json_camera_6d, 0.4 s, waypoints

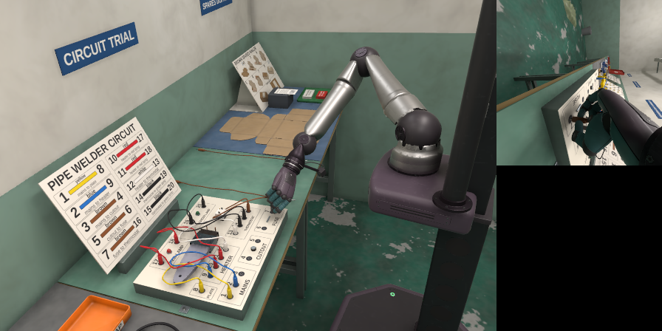R 70 138 1266, -59 70 40, 0 50 -87, 0, tips 17 35 106, 19 56 108, 6 45 63, -10 43 56, -22 41 51. Base. Camera 1591, -7 -86 -50
{"arm": {"position": [0.070, 0.138, 1.266], "rotation": [0.805, 0.515, 0.294, -0.003, 0.499, -0.866], "gripper": 0.000, "thumb": [0.017, 0.035, 0.106], "index": [0.019, 0.056, 0.108], "middle": [0.006, 0.045, 0.063], "ring": [-0.010, 0.043, 0.056], "little": [-0.022, 0.041, 0.051]}, "base": [0.000, 0.000, 0.000]}

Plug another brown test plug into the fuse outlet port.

{"arm": {"position": [0.071, 0.139, 1.266], "rotation": [0.804, 0.515, 0.297, -0.003, 0.504, -0.864], "gripper": 0.010, "thumb": [0.018, 0.028, 0.107], "index": [0.017, 0.065, 0.108], "middle": [0.006, 0.043, 0.074], "ring": [-0.010, 0.041, 0.062], "little": [-0.021, 0.039, 0.058]}, "base": [0.000, 0.000, 0.000]}
